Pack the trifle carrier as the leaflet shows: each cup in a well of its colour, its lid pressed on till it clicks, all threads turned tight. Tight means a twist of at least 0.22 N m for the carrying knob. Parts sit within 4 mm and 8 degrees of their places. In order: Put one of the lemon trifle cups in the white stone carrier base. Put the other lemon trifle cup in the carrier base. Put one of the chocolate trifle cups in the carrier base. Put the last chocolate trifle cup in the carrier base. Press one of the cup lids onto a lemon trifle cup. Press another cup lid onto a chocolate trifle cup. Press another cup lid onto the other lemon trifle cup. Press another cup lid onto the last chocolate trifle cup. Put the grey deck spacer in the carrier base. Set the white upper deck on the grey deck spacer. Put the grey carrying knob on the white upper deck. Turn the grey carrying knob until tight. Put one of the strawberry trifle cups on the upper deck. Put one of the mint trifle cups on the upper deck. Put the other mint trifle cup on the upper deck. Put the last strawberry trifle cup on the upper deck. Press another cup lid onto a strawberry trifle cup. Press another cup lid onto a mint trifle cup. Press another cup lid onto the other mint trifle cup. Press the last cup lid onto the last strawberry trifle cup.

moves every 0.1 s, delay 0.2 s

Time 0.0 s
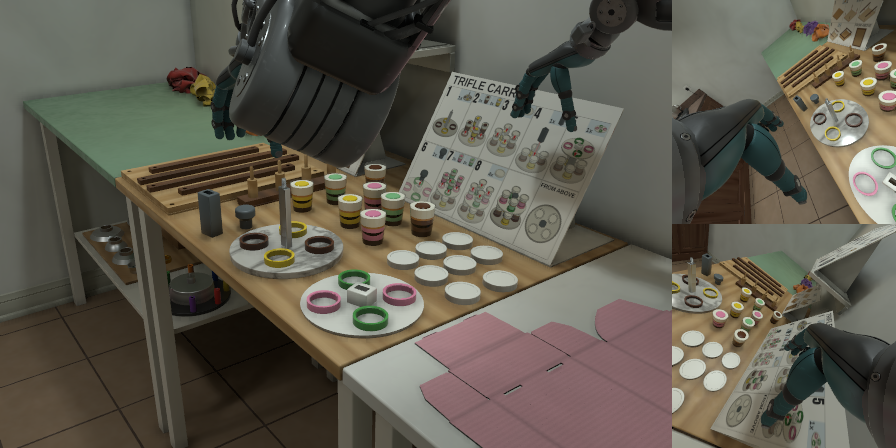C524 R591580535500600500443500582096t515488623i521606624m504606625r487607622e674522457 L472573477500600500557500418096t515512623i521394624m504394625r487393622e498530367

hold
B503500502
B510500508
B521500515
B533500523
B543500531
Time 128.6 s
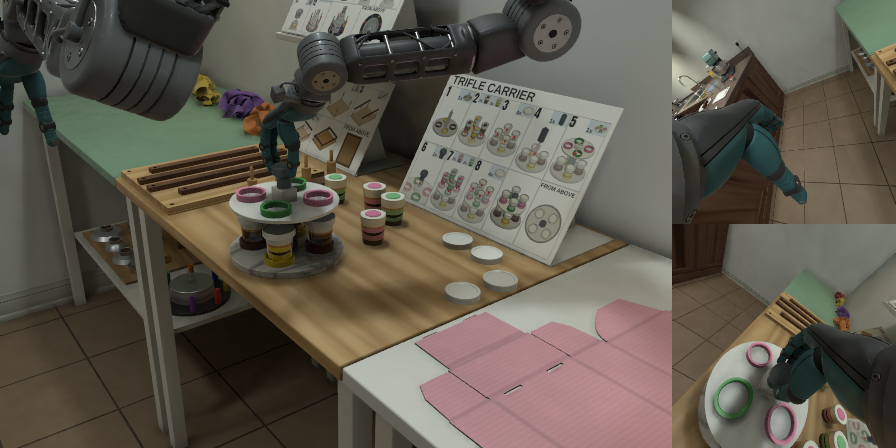C524 R476601531500600500445500584032t511523624i524569625m507572625r490540560e581539522 L386573487500600500587500451096t515512623i521394624m504394625r487393622e456530399

R502500501500511500500
R502500501500511500500
R502500501501512499500t513534487r500501498e492503491
R503500502501512499500
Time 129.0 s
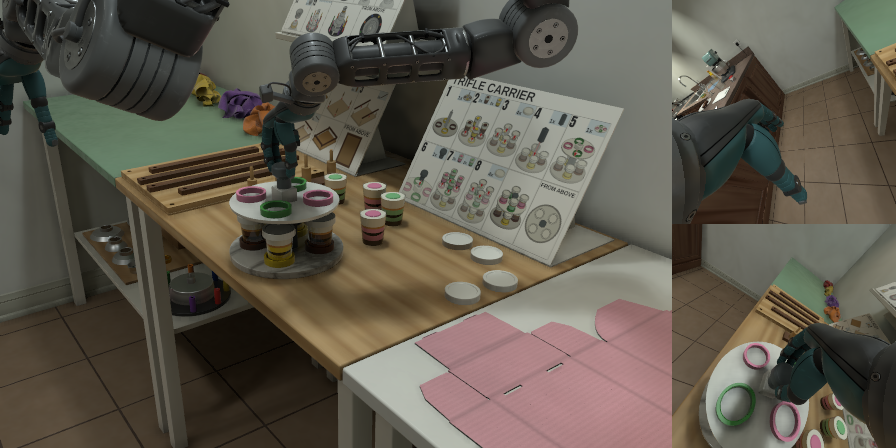C524 R476601530500600500457500590031t508524623i524568625m507572625r490541558e578541518 L386573487500600500587500451096t515512623i521394624m504394625r487393622e456530399

R503500502500512499500t516534487m498479492r500501499
R503500502500512499500
R503500501500512499500t517535487r500501500
hold
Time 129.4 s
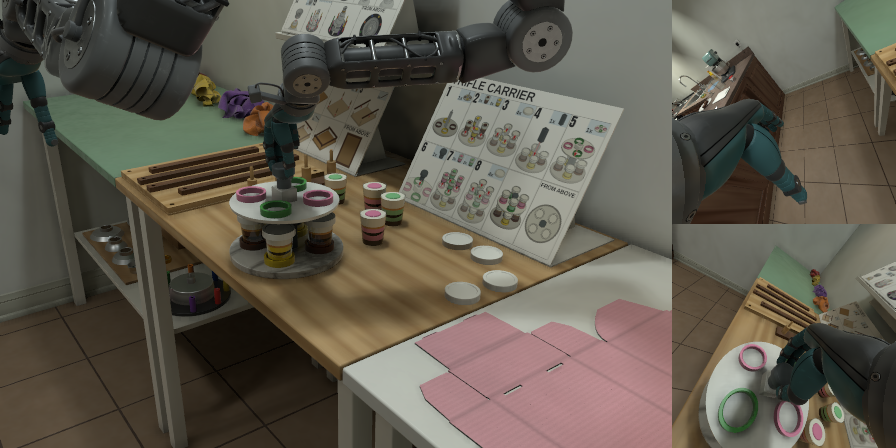C524 R476601531500600500470500596031t508524623i525568625m507572625r490542556e575542514 L386573487500600500587500451096t515512623i521394624m504394625r487393622e456529399

Rt519535486
R503500501
hold
hold
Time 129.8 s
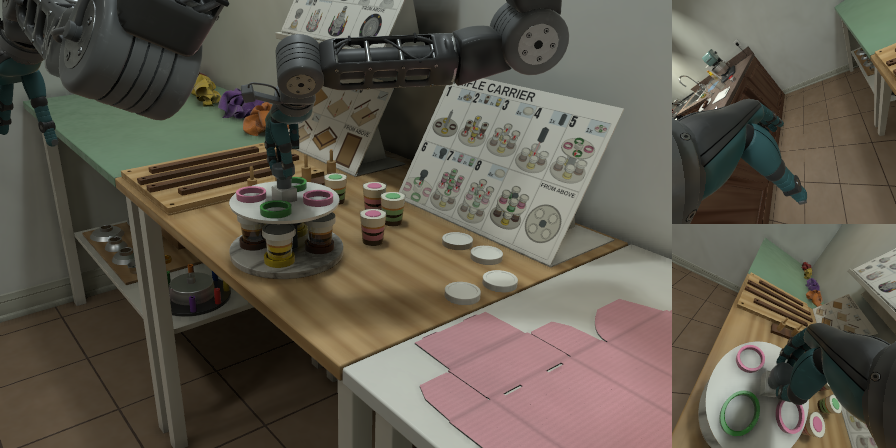C524 R476601531500600500474500596031t509524623i525568625m506572625r490543556e574542513 L386573487500600500587500451096t515512623i521394624m504394625r487393622e456529399

Rt511518496i498492498m499489497
R502499501t499500500i500499500m500499500
Rt500498500i500502500m500502500
Rt500496500i500504500m500504500
Rt502489500i500511500m500510500r500499502
R501500500500501500500t504488500i499514500r500498506
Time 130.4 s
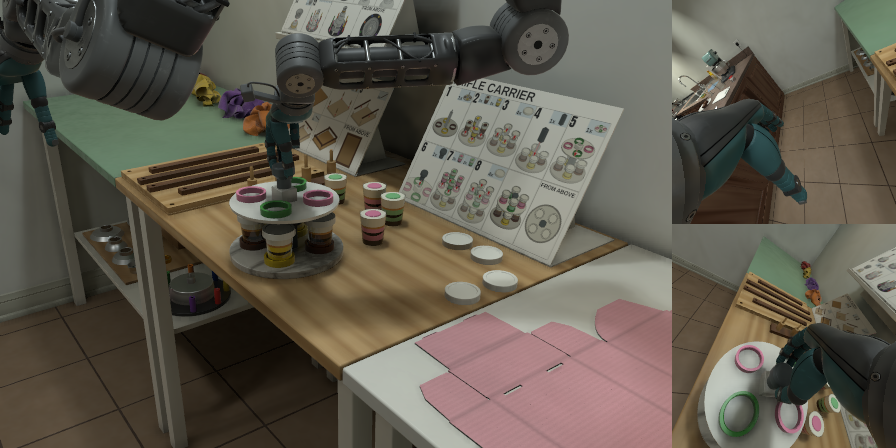C524 R477600531501600500475500597037t509521624i526571625m506574626r490543556e574542512 L386573487501600500587500451096t515512623i521394624m504394625r487393622e456529399

Rt505493500i498508500m500504499r500497507
Rt504499500i498502500r500499506
Rm500499500r500500504
Ri500499500
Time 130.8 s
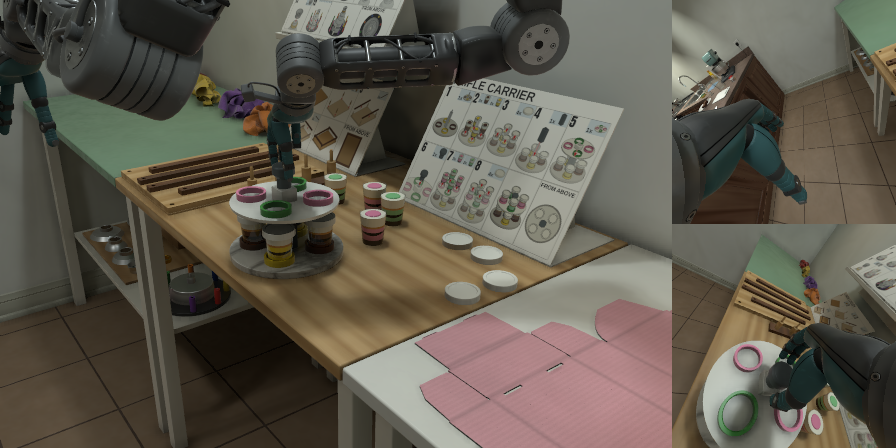C524 R477600531501600500476500597056t514511624i524582625m506582625r490540564e574542512 L386573487501600500587500451096t515512623i521394624m504394625r487393622e456529399

R500498500t501495500i500505500m500506500
R501490501t501494500i500506500m500507500
R505483502
R520485506500501500500r500500501
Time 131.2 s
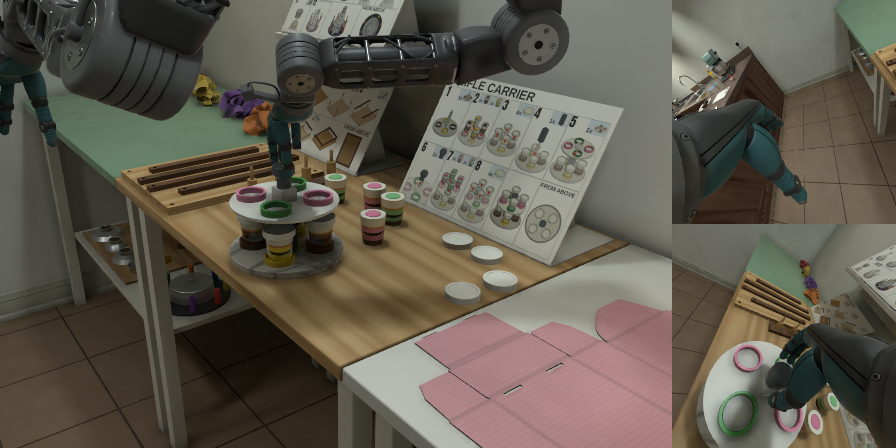C524 R477598531501600500476500597065t515507624i524587625m507587625r490541565e574542512 L386573487501600500587500451096t515512623i521394624m504394625r487393622e456529399

R535493509500502500500i500501500
R546501513e543488510
R547505513500502500500e544485511
R546513514500502500500e541483509
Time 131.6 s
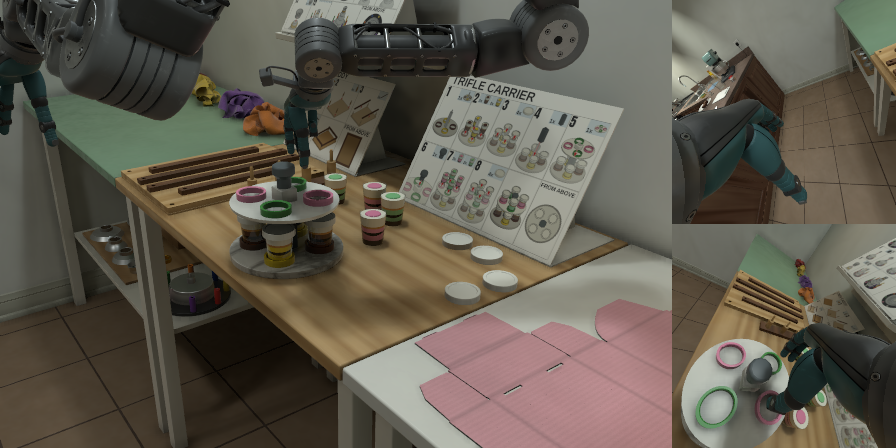C524 R489595534501600500478500597067t515506624i524588625m507588625r490541566e586539515 L386573487501600500587499451096t515512623i521394624m504394625r487393622e456530399

R543522512500502500500e535483506
R538531511500502500500e527486504
R534536509500502500500e520490502
R528537507500502500500e512494500
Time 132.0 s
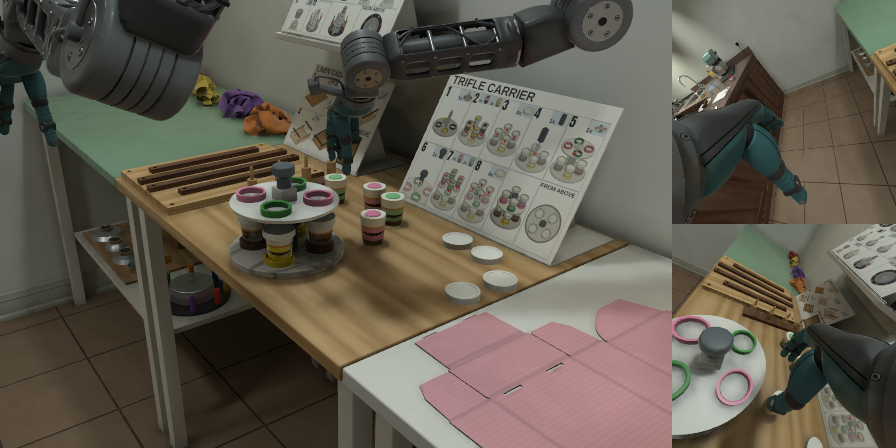C524 R506603539500600500480500598068t515506624i524588625m507588625r490541566e601533517 L386573487501600500587499451096t515512623i521394624m504394625r487393622e456530399

R523534506
R516527505500501500500
R511519503
R504510501
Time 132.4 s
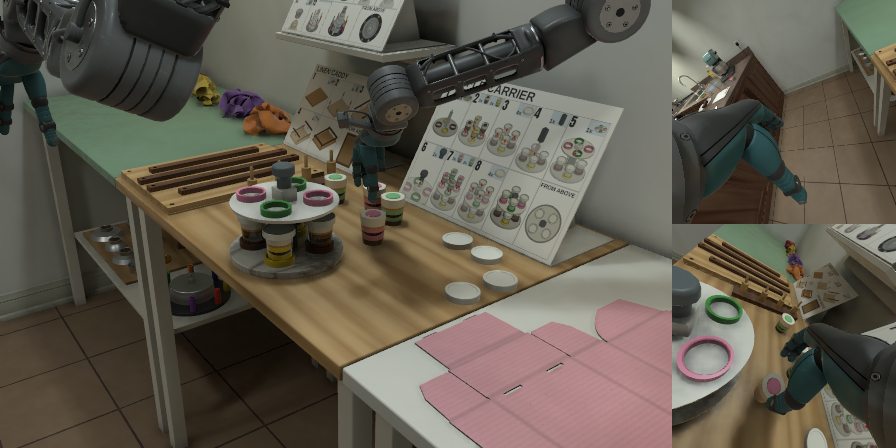C524 R516617542500600500482500598068t515506624i524588625m507588625r490541566e605531517 L386573487501600500587499451096t515512623i521394624m504394625r487393622e456530399

hold
hold
R500499500
R500501500t500507500i500494500m500495500
R500511500
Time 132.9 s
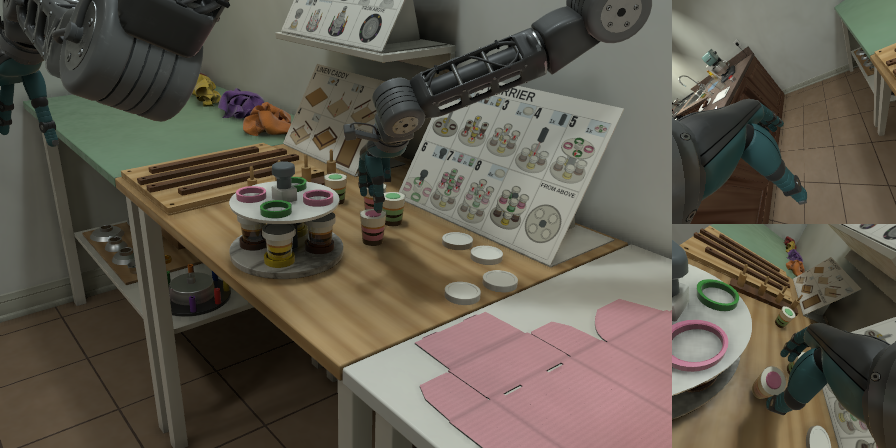C524 R517619542500600500483500598068t515506624i524588625m507588625r490541566e604531517 L386573487501600500587500451096t515512623i521394624m504394625r487393622e456530399

R499522500t500506500i500494500m500495500
R499526500t500505500i500495500m500495500
R500523500t500504500i500495500m500495500
R500515500t500504500i500495500m500495500
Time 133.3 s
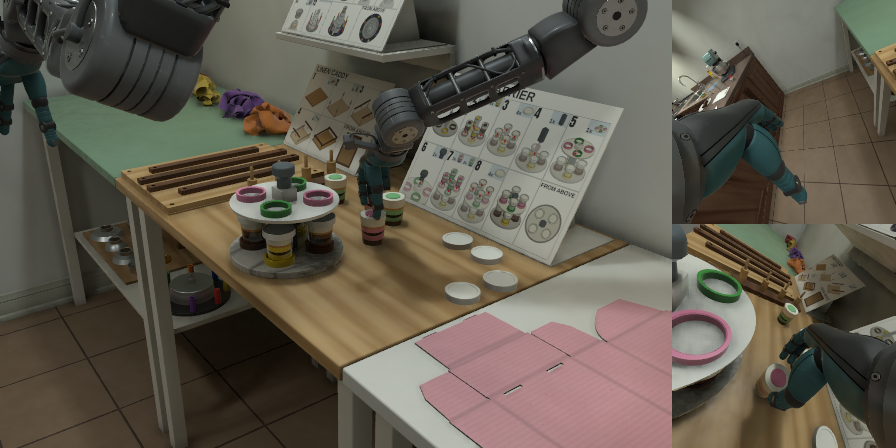C524 R517627543500600500483500598051t515514624i524580625m506581625r490541566e602533515 L386573487500600500587500451096t515512623i521394624m504394625r487393622e456530399

R500508500t500504500i500495500m500495500
R501503500i500495500m500495500
Rt500504500i500495500m500495500
Rt500503500i500499500m500498499
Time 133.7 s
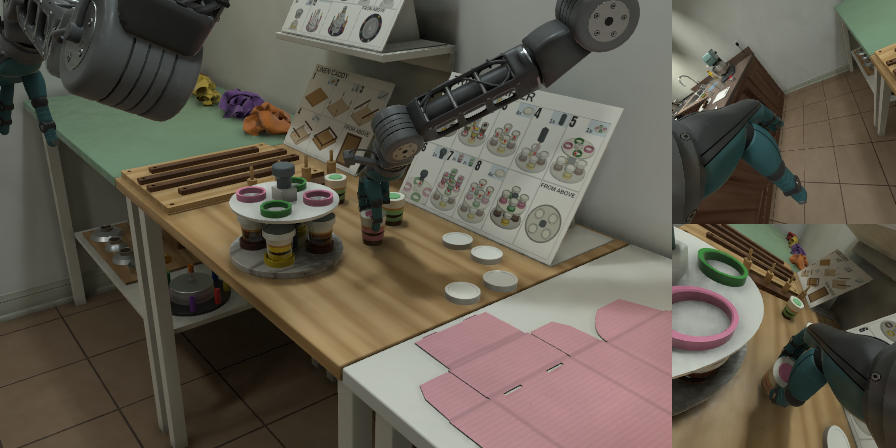C524 R517631543500600501483500598044t515517624i524575625m506576626r490541566e600534515 L386573487500600500587500451096t515512623i521394624m504394625r487393622e456530399

Rt500511498i499496499m500496498r500500498
R500501500t501520496i499492498m500492497r500500497
Rt501521496i499491499m499490498r500500497
Rt502521496i499489499m499489498r500500497
R500498500i499489498r500500497
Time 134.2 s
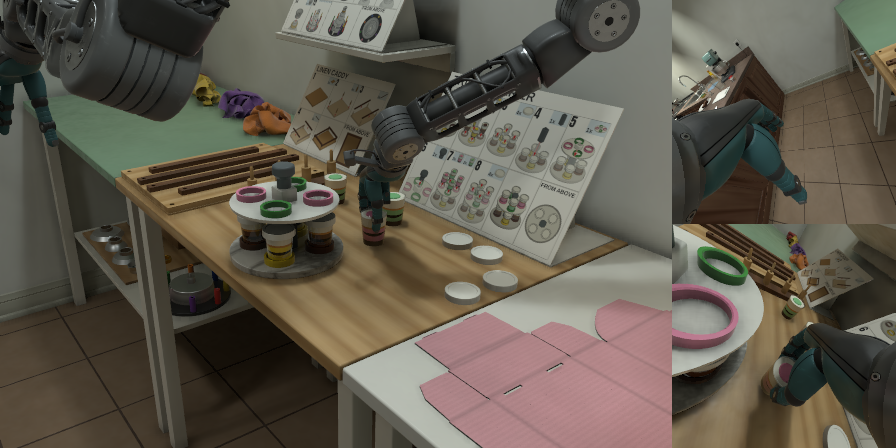C524 R517631542500600500483500598040t515519624i524574625m506575625r490541563e600534515 L386573487501600500587500451096t515512623i521394624m504394625r487393622e456530399

R498489500500499500500m500489497r500500497e503497506
R496477500500497500500r500500497
R493463500500494500500
R490453498500492499500i499490498m500490497r500501497
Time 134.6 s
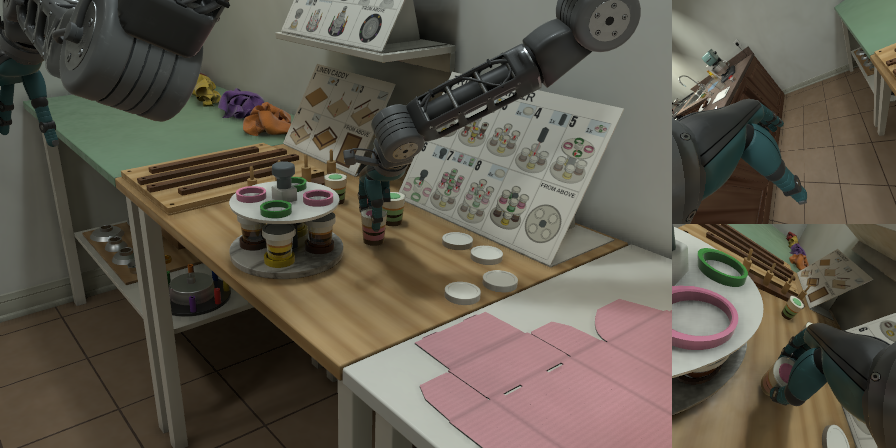C524 R516626542500600501481500598040t515519624i524573625m506574625r490541560e601533516 L386573487501600500587500451096t515512623i521394624m504394625r487393622e456530399

R487446498500491500500e512487518
R486444498500490500500e510487521
R487444498500490500500r500501499e508488521
R485445497500490500500e503491519
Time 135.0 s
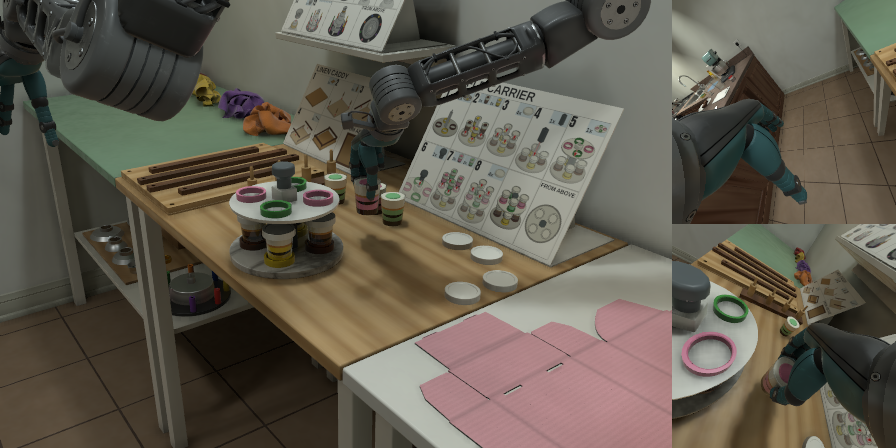C524 R512609542500600500471500596040t515519624i524573625m506574625r490542557e607528523 L386573487501600500587500451096t515512623i521394624m504394625r487393622e456530399

R477450496500490500500
R468457496500490500500
R456472493500490500500
R449487492500490500500
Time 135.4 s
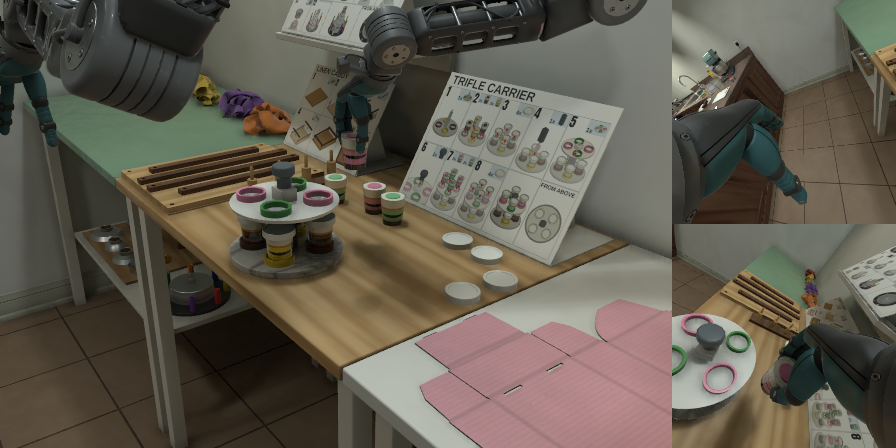C524 R503585540500600501456500590040t515519624i524573625m506574625r490543556e605527529 L386573487501600500587500451096t515512623i521394624m504394625r487393622e456530399

R443497490500490500500
R443499491499490500500e449518501
R443501490499490500500e449514502
R445504491500490500500
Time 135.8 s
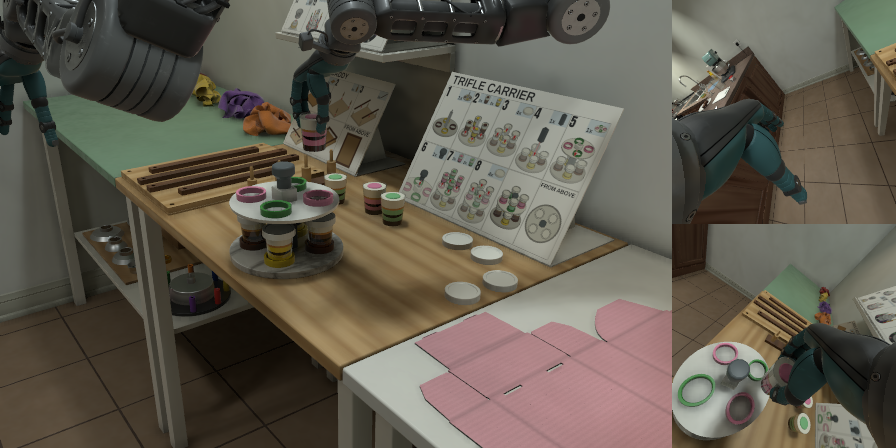C524 R484582537501600501445500583040t515519624i524573625m506574625r490543556e586536529 L386573487500600500587500451096t515512623i521394624m504394625r487393622e456530399

R455518492500490500500
R469530495500491501500
R485533498500493501500
R495526499500495501500
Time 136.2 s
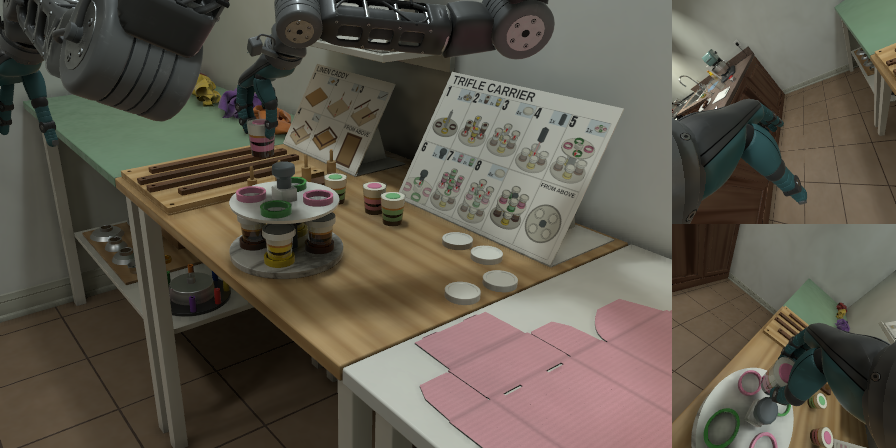C524 R464587534502600500434501575040t515519624i524573625m506574625r490543556e570539529 L386573487500600500587500451096t515512623i521394624m504394625r487393622e456530399

R500515500
hold
R501501500
hold
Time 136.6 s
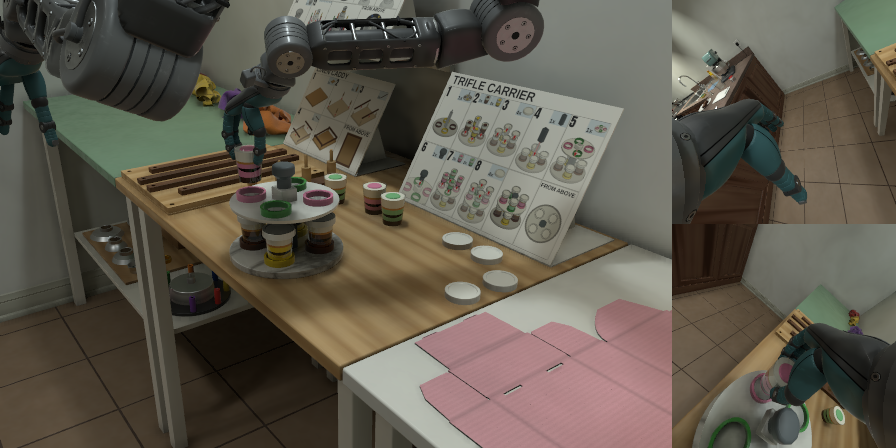C524 R461596533501600500430500571040t515519624i524573625m506574625r490543556e569539528 L386573487501600500587499451096t515512623i521394624m504394625r487393622e456530399

hold
hold
hold
R500499501
hold
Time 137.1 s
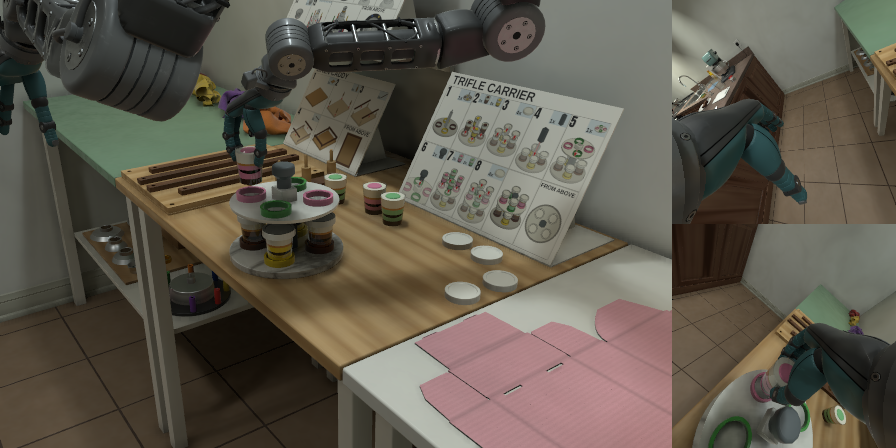C524 R461596533501600500430500571040t515519624i524573625m506574625r490543556e569539528 L386573487501600500587499451096t515512623i521394624m504394625r487393622e456530399

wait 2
R500506500
R500512500
R500515499
R500512499
R500510500
